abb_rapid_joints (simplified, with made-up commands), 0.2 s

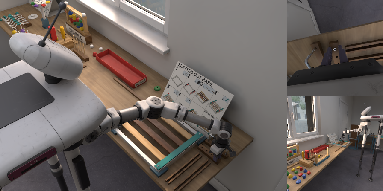R joints 1 77 96 57 97 78 30, 799 -326 35, 1 -1 -100, -100 -1 -1, 22. Torso joints 659. Base. Camera -87 -725 1310, 49 55 -68, 75 -66 0
MoveAbsJ [0.8,77.5,96.3,57.4,97.4,77.5,30.1], v10, fine, tool0;
g_MoveTo 21.7;
Set_torso [658.9];
Set_base [0.0,0.0,0.0];

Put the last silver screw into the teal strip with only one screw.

MoveAbsJ [0.4,77.4,96.4,57.9,97.6,77.2,29.8], v10, fine, tool0;
g_MoveTo 0.0;
Set_base [0.0,-0.1,0.0];
